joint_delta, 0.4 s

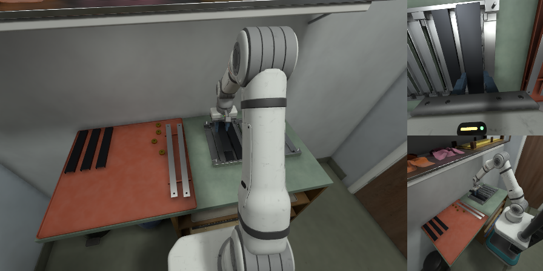R joints 7 32 105 1 41 -6, 593 -65 911, 5 0 -100, 2 100 0, 37. Torso joints 488. Base. Camera 2 135 1519, 67 -13 -73, -19 -98 0

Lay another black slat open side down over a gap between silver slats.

R601513490508494394463 B500500500
